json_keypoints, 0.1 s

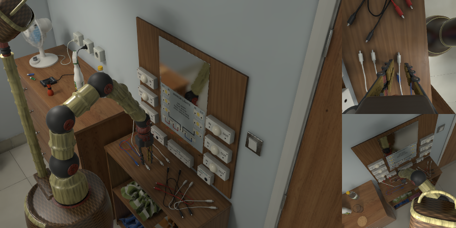R 510 90 50, -2 -6 -100, -99 12 1, 30. Base. Camera -299 -1181 1513, 49 63 -60, 79 -62 0
{"arm": {"points": [512.1, 96.9, 169.7, 535.0, 86.9, 49.7, 485.4, 92.7, 50.2]}, "base": [0.0, 0.0, 0.000]}

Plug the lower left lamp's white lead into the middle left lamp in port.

{"arm": {"points": [511.4, 95.5, 155.1, 530.7, 86.5, 35.2, 489.2, 91.7, 35.4]}, "base": [0.2, 0.0, 0.000]}
